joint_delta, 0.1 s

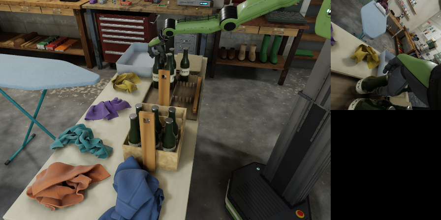R joints 38 40 36 -56 31, 514 -653 217, -21 -13 -97, 56 -83 0, 42, tips 14 18 124, 24 75 125, 6 75 126, -10 40 66. Torso joints 931. Base. Camera 966 481 773, -32 -72 -61, -92 40 1

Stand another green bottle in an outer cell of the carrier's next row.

R504499490509495499t500500500i500500500m500500500r500500500 B500500500
